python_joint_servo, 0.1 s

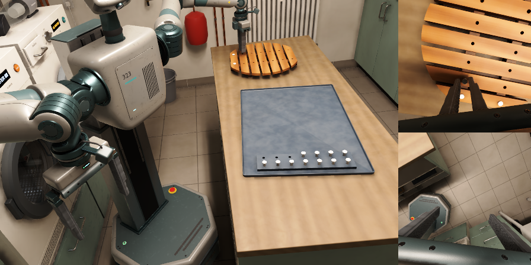R joints -4 113 17 123 -64 87 -143, 402 -450 244, 0 0 -100, 0 -100 0, 128. L joints 79 130 -91 97 -84 80 19, 89 798 64, 0 0 -100, 79 -62 0, 22. Torso joints 666. Base. Camera 901 -672 791, -51 62 -60, 82 56 -12
right.servo_j([-0.078, 1.971, 0.300, 2.151, -1.121, 1.523, -2.497])
right.gripper.move(0.128)
left.servo_j([1.384, 2.261, -1.582, 1.700, -1.471, 1.403, 0.336])
left.gripper.move(0.022)
torso.move(0.666)
base.move(0.000, 0.000, 0.000)

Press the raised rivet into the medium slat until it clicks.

right.servo_j([-0.079, 1.971, 0.300, 2.152, -1.122, 1.521, -2.496])
left.servo_j([1.397, 2.261, -1.569, 1.699, -1.476, 1.429, 0.337])
left.gripper.move(0.007)
